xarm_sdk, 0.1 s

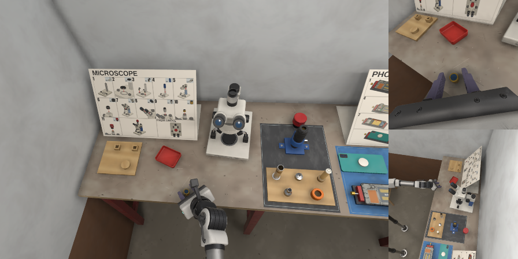R 689 395 33, 67 32 -67, 43 -90 -1, 41. Base. Camera 391 339 924, 53 -1 -85, -16 -98 -8
arm.set_servo_cartesian([689.3, 394.9, 32.8, -179.3, -47.8, 25.0])
arm.set_gripper_position(313)
base.move(0.0, 0.0, 0.0)

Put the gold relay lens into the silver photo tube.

arm.set_servo_cartesian([689.5, 395.5, 29.0, -179.3, -47.9, 25.0])
base.move(0.0, 0.1, 0.0)
